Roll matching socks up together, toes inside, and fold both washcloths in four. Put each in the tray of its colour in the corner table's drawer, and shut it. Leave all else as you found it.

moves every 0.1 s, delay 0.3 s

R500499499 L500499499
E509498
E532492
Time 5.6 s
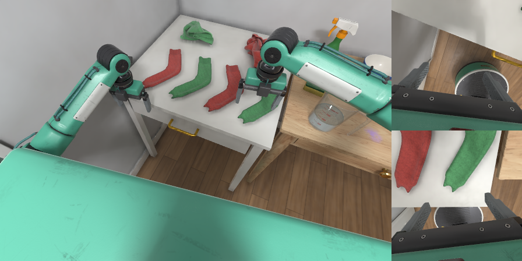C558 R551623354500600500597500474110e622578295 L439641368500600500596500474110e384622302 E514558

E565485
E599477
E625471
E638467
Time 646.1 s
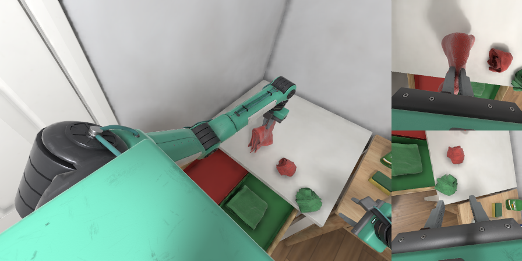C550 R615645294511578562562446557050e642553189 L581661392500600500567500425009e504619341 E546550

hold
hold
hold
hold
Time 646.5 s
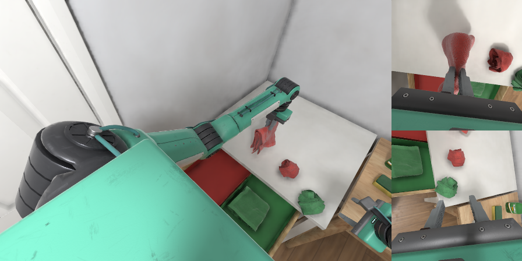C550 R615645294511578562562446557050e642553189 L584661390500600500566500425009e505618341 E546550

E498500
E481501
E452503
E419505
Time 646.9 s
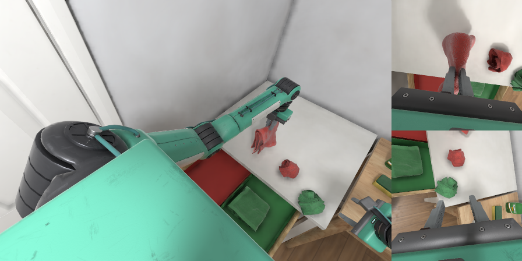C550 R615645295511578562562446557050e642553189 L584661390500600500566500425009e506618341 E546550

E398507
E397507
E419505
E451503
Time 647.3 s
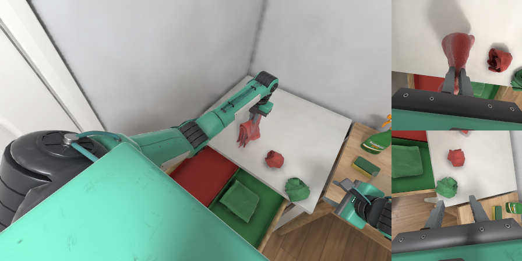C550 R604645312501578563553446566050e647553212 L558661402500600500577500436009e489618341 E537551

hold
hold
hold
hold
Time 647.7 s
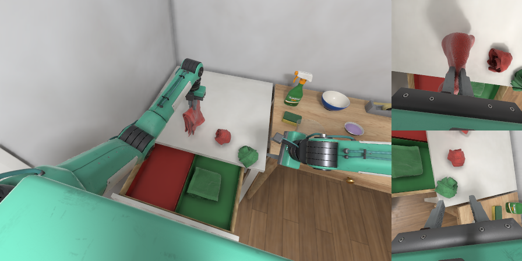C552 R567644346478578559525446581050e645553268 L492660413500600500595500468009e450618330 E516552

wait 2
L498499495
L496500490
L493501485
L492501481500500501500
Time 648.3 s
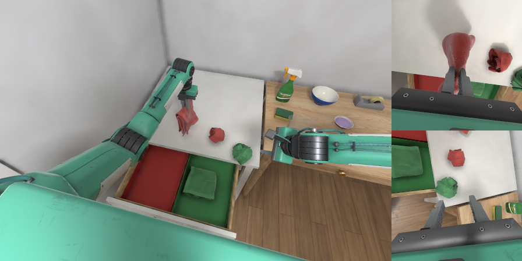C552 R564644348477578558523446581050e643552273 L487660413500600500596500471009e447618329 E514552

L490502476
L488503473500499501500
L488504471
L488504471500499501500
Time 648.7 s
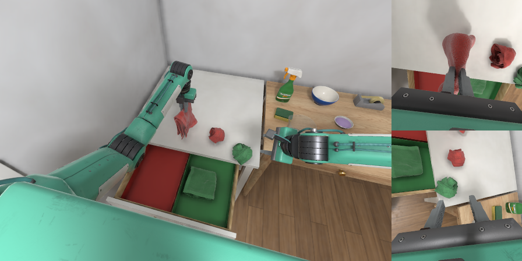C552 R564644348477578558523446581050e643552273 L485661407500600500596500471009e444623325 E514552

L488503471
L488503471
L487504470500500501500
L487505471
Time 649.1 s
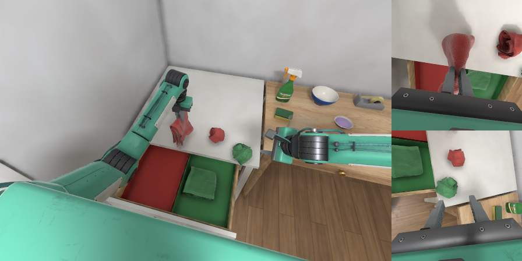C552 R564644348477578558523446581050e644552273 L480662396499600501596502472009e437631316 E514552

L488506471499499501500
L488506471499499501500
L487507472500500501500
L487508473500500501500
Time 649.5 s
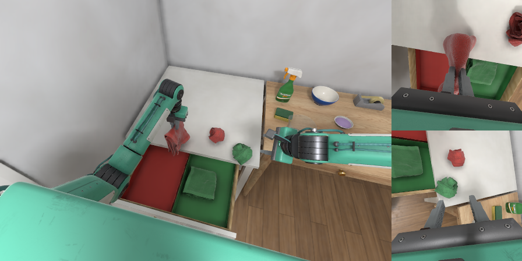C552 R564644348477578558523446581050e644552273 L475664384498600502596503472009e430638307 E514552

L487509472
L487510473500500501500
L487513475
L488516478500500501500
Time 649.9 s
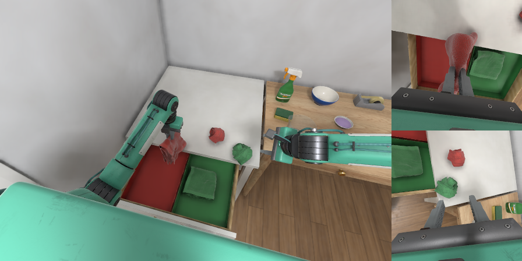C552 R564644348477578558523446581050e644552273 L469667372496600501596504473009e424642297 E514552

L488521483
L489525489500500501500
L491524493
L494520495500500501500
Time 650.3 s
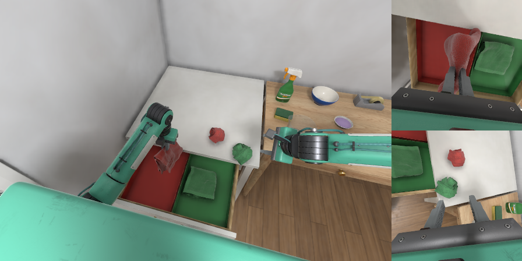C552 R564644348477578558523446581050e644552273 L464673362495600502596505472009e418646287 E514552

L495514496
L496509497
L497505498
hold
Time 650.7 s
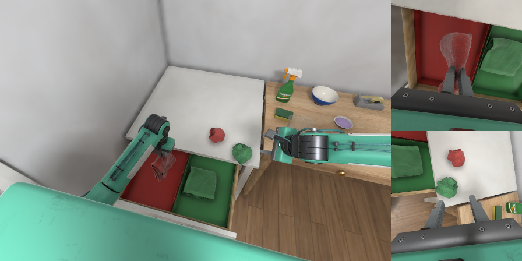C552 R564644348477578558523446581050e644552273 L460683359494600501596506472009e414647282 E514552

hold
hold
hold
hold
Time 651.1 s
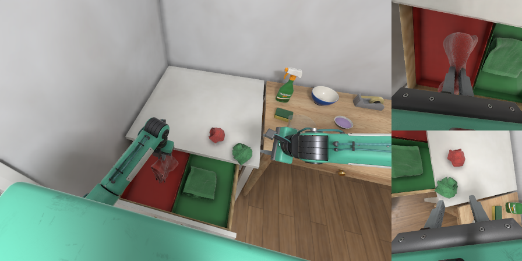C552 R564644348477578558523446581050e644552273 L459686358494600501596506472009e413647280 E514552

hold
hold
hold
L499499499501500500500e510504496
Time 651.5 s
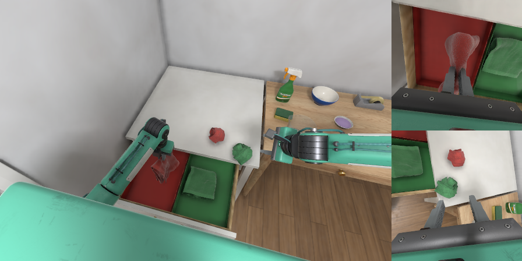C552 R564644348477578558523446581050e644552273 L459686358494600501596507472009e413647280 E514552

Le522508490
L500499499e530509488
L501498500e532508490
Le527506492
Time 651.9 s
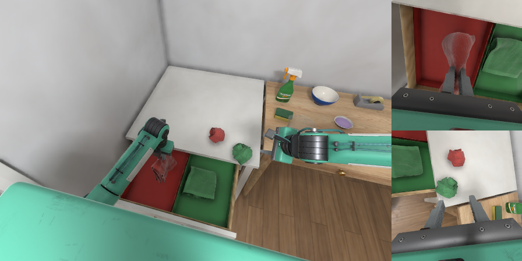C552 R564644348477578558523446581050e644552273 L459686358494600502596506472009e415648279 E514552

hold
hold
hold
L499499499
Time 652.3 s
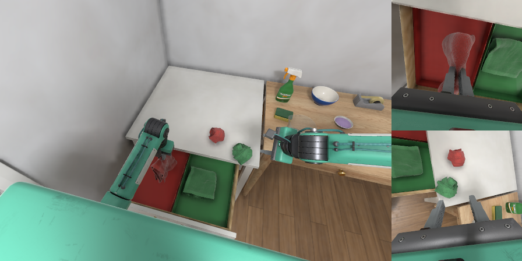C552 R564644348477578558523446581050e643553273 L459686358494600502596506472009e426651274 E514552

hold
hold
hold
hold
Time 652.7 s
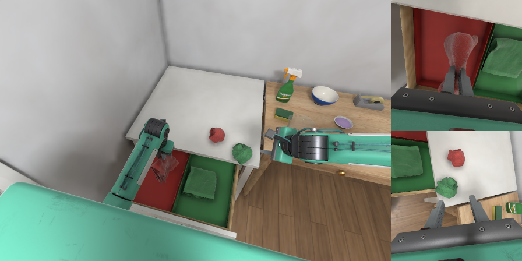C552 R564644348477578558523446581050e644552273 L459686358494600502596507472009e427651274 E514552

hold
hold
hold
hold
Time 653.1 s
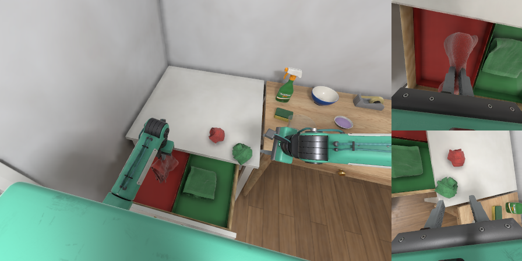C552 R564644348477578558523446581050e644552273 L459686358494600502596507472009e427651274 E514552

hold
hold
hold
hold
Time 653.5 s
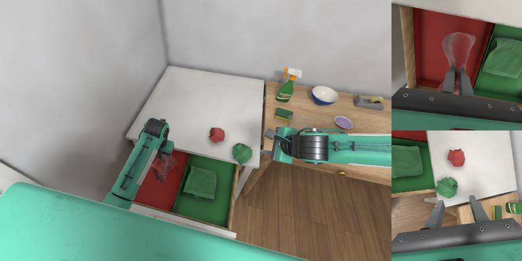C552 R564644348477578558523446581050e644552273 L459686358494600502596507472009e427651274 E514552

hold
hold
hold
hold
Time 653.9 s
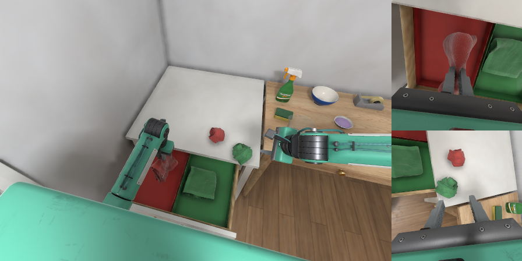C552 R564644348477578558523446581050e644552273 L459686358494600502596507472009e427651274 E514552

hold
hold
hold
hold
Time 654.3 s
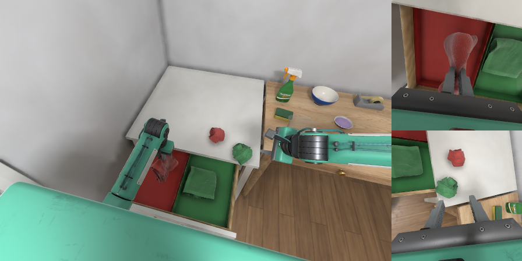C552 R564644348477578558523446581050e644552273 L459686358494600502596507472009e427651274 E514552

L495500501500499501500
L489500502
L482501504501500502500
L477501505501500503500
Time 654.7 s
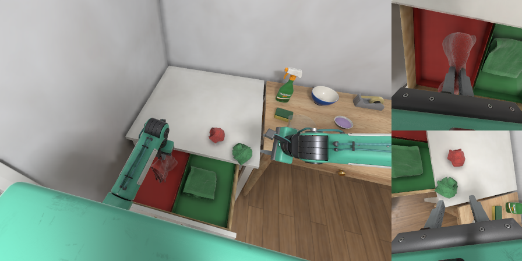C552 R564644348477578558523446581050e644552273 L459686358494600502596507472009e427651274 E514552

L471502506501500503500
L467502508501500504500
L465502508501500504500
L465503509502500505500
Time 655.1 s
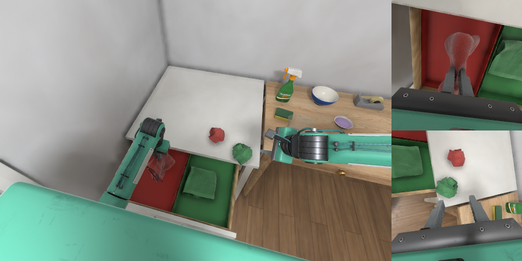C552 R564644348477578558523446581050e644552273 L453687360491600503596510473009e423651274 E514552

L465507508502500506500
L467511507502500507500
L480519504502500509500
L496525501503500510500
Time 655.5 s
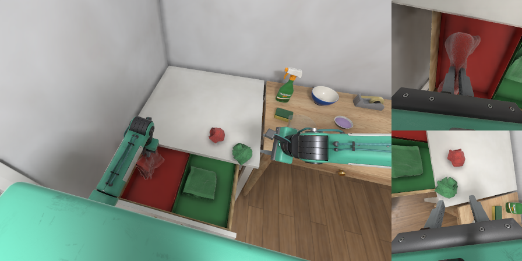C552 R564644348477578558523446581050e644552273 L439688364485599504595515473009e416649275 E514552

L512525496503500509500
L522521493503500508500
L526519492503500508500
L526518492502500508500
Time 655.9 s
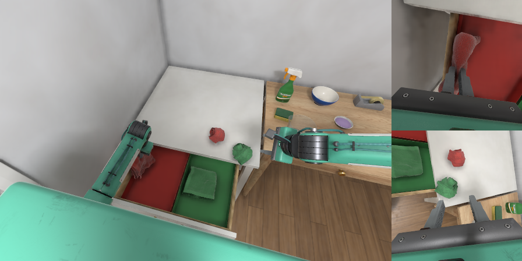C552 R564644348477578558523446581050e644552273 L430696367473596507592528474009e413648275 E514552

L526518493502500507500
L526519493502500506500
L526519492502500505500
L526519492501500505500
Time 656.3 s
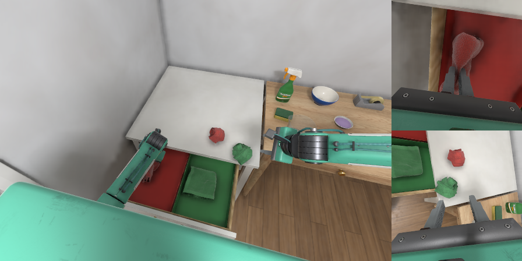C552 R564644348477578558523446581050e644552273 L440705364462592511588539475009e420650274 E514552

L525520493501500504500
L524521493501500504500
L524521493501500503500
L525521493501500502500
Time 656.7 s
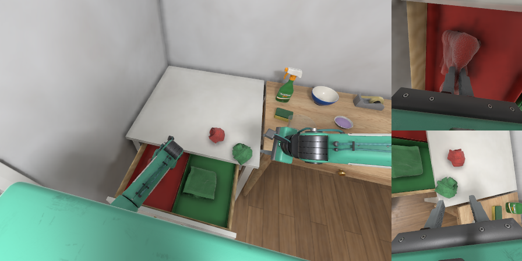C552 R564644348477578558523446581050e644552273 L451714360455588513585547476009e429651275 E514552

L522519493501500501500
L518515495
L513511496
L509507497
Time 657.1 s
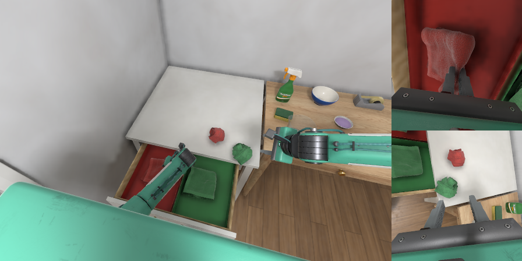C552 R564644348477578558523446581050e643552273 L461723358451586513583551477009e438651276 E514552

L505503498
hold
hold
hold
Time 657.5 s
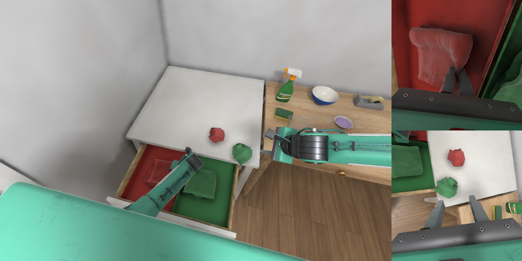C552 R564644348477578558523446581050e643552273 L468729356450586514582552477009e444651277 E514552

hold
L498500499
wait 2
L499499500
hold
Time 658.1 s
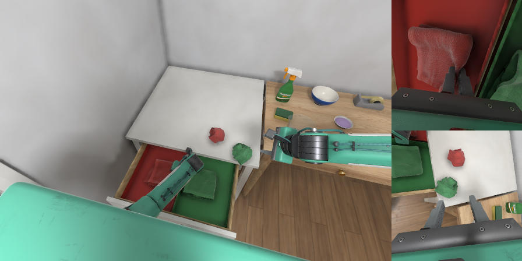C552 R564644348477578558523446581050e643552273 L468729356450586514583552477009e444651277 E514552

hold
L498495500501500503500
L496490500502500506500
L495485501502501509500
L493482501503501511500
L493482501503500512500
L493484501503500513500
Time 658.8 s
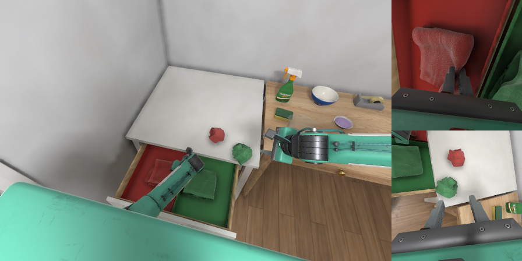C552 R564644348477578558523446581050e643552273 L467727356447583515580555478009e444651277 E514552

L494486501504500513500
L494488501504500513500
L495489501503500513500
L496490500503500512500
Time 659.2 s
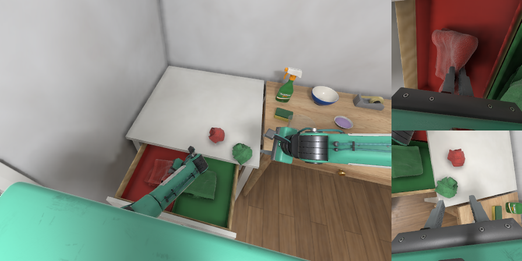C552 R564644348477578558523446581050e643552273 L465720357434573519570569480009e445650279 E514552

L499492499503500512500
L502495498503500510500
L509500497502500506500
L513506496
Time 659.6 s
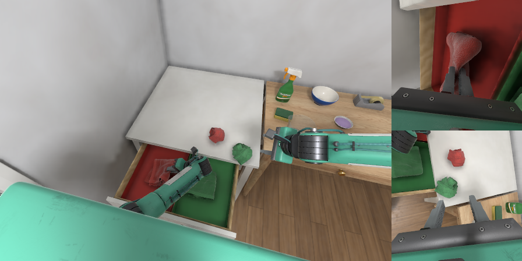C552 R564644348477578558523446581050e643552273 L463716357422558522556581484009e448649281 E514552

L514507496500500501504
L510505497
L505502498
hold
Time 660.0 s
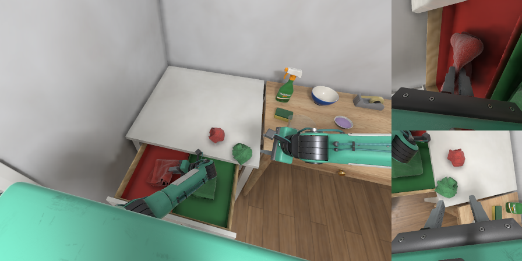C552 R564644348477578558523446581050e643552273 L466716356417550524548587486009e454648283 E514552

hold
hold
L499499499
hold
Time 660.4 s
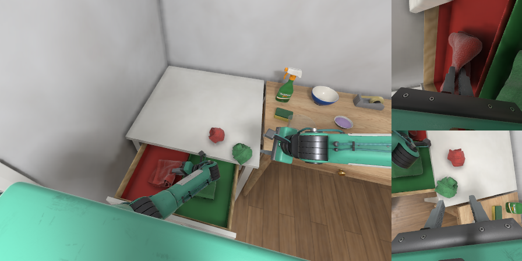C552 R564644348477578558523446581050e643552273 L469718356416549524547587486009e457647284 E514552

hold
L497496500501500499500
L495491500501500497500
L492486500500500496500
L490482501500500496500
L488478502501500495500
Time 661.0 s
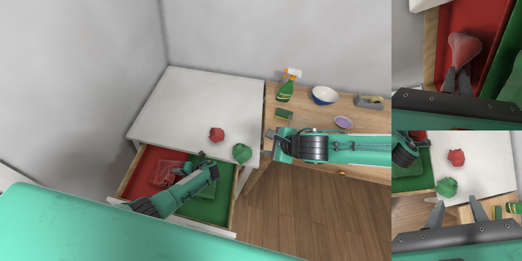C552 R564644348477578558523446581050e643552273 L469717356417550524548587486009e456647284 E514552

L487474503501500493500
L485473502501500493500
L485472502501500493500
L486472503500500493500
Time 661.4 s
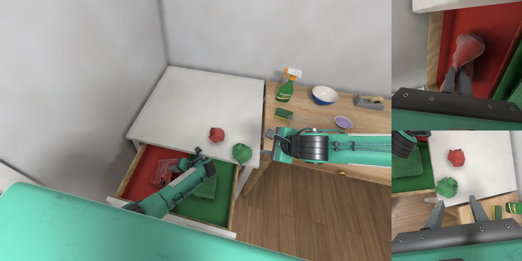C552 R564644348476578558523446581050e643552273 L466710356421556524554583487009e448650280 E514552

L485472503501500493500
L483474503501500493500e479500498
L482475504502500494500e479499499
L481475504502500494500e480499499
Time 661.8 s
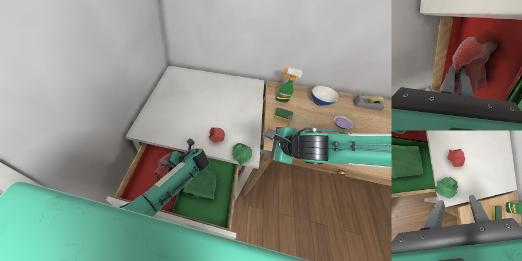C552 R564644348477578558523446581050e643552273 L460698358427564525563577487009e438651276 E514552

L480475504502500495500
L480475504502500495500
L481475504503500495500
L484478503502500495500
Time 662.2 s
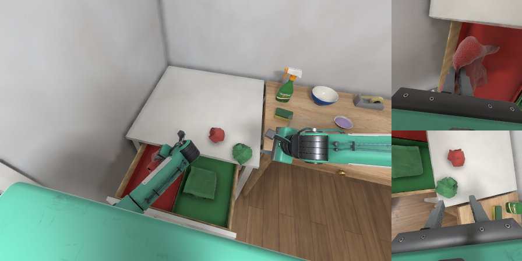C552 R564644348477578558523446581050e643552273 L453687360434570527570571488009e429651275 E514552

L486482503502501496500
L490486502501501497500
L492490502501500498500
L496494501
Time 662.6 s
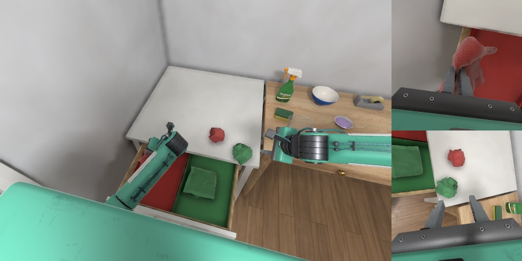C552 R564644348477578558523446581050e644552273 L445677362439574529575566490009e422650274 E514552

hold
hold
hold
L500500499500500499500
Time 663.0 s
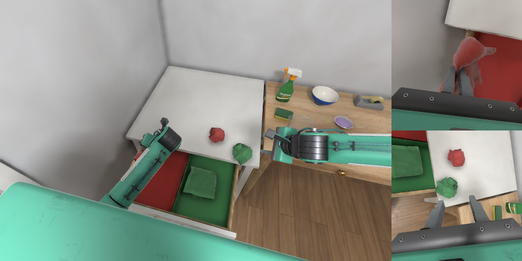C552 R564644348477578558523446581050e644552273 L442673363442575530577564490009e419650274 E514552

Le507502496
Le517504491
Le522505488
hold
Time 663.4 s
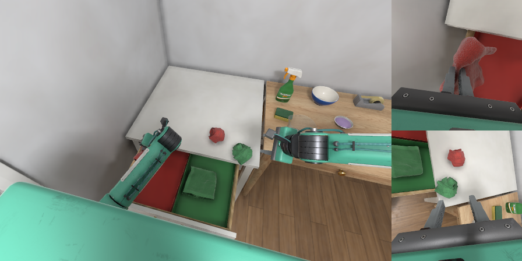C552 R564644348477578558523446581050e644552273 L442673363442575530577563490009e419650274 E514552

hold
hold
hold
L499499499
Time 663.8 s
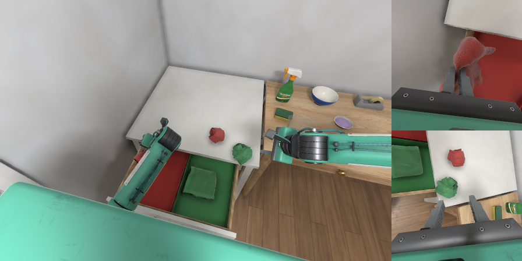C552 R564644348477578558523446581050e643553273 L442673363442576530577563490009e425652270 E514552

hold
hold
hold
hold
